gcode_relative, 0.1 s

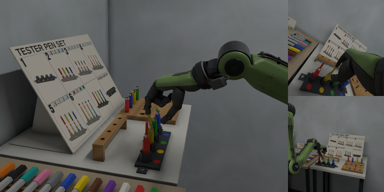R 432 -212 961, 31 -3 -95, 95 -10 31, 14, tips 15 29 125, 14 74 126, 6 43 74, -10 40 66. Camera 269 366 1208, 31 -90 -31, -94 -34 3

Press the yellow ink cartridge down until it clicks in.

G91 G1 X0.0 Y0.0 Z0.0 A0.0 B0.0 C0.0 S0.0
M100 (index) 0.6 -2.1 -0.5
